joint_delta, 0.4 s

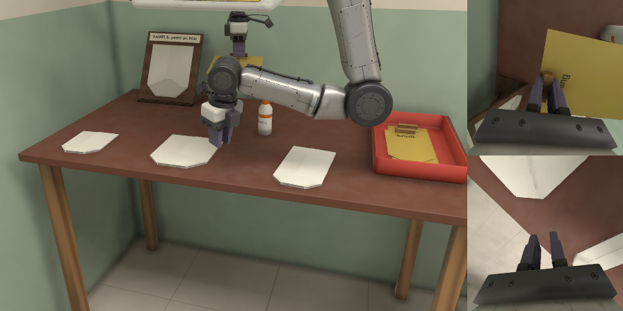R joints 0 23 -101 127 -11 -98 38, 2 -12 96, 11 13 -99, 86 -51 3, 19. L joints 68 25 -91 102 68 -84 -1, 463 58 216, 1 0 -100, -98 -19 -1, 13. Torso joints 512. Base. Camera -931 -306 516, 87 24 -43, 26 -96 0

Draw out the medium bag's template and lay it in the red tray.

R501532495480497548509500 L499468506498503482562487 B500500500
